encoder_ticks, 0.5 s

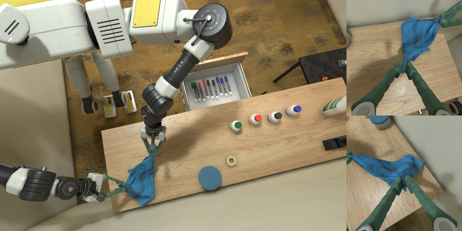R joints 130 2 -98 71 -47 6 -85, 696 148 350, 23 56 -80, 93 -38 0, 4. L joints -13 124 38 131 -41 -15 -47, 578 313 350, 51 -20 -84, -37 -93 0, 3. Torso joints 334. Camera 629 394 1238, -21 5 -98, 22 97 0
3527,2073,929,2855,1514,2115,1086,4,1902,3460,2486,3537,1581,1876,1517,3,334

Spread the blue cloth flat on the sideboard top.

3595,2082,973,2844,1465,2132,1137,6,1958,3459,2530,3359,1586,2125,1316,0,335
